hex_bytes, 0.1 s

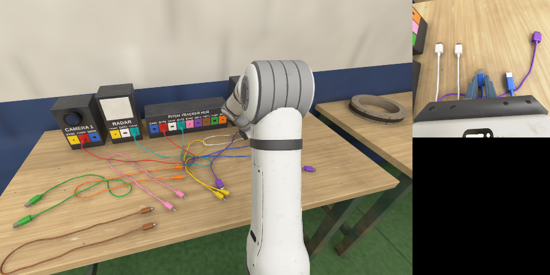R 233 514 631, 62 78 11, 17 0 -98, 15. Base. Head -12 38. Camera 530, 0 61 79, 100 0 0

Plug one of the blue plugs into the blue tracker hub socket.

8207FF7D8800800800FFF800800800800800
